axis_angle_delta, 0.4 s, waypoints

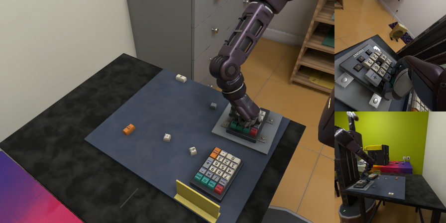R 287 -183 57, 14 0 -99, -99 -3 -14, 15, tips 14 19 91, 15 57 89, 5 36 62, -8 34 55, -18 33 50. Base. Camera 152 353 665, 43 -54 -72, -82 -56 -6

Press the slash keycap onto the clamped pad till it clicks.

position: 0.1 -0.1 -1.4; rotation: 0.32 -0.94 0.09 0.4; gripper: 1.7; thumb: 0.0 0.0 0.0; index: -0.2 0.4 0.6; middle: 0.0 0.0 0.0; ring: 0.0 0.0 0.0; little: 0.0 0.0 0.0
base: 0.0 0.0 0.0
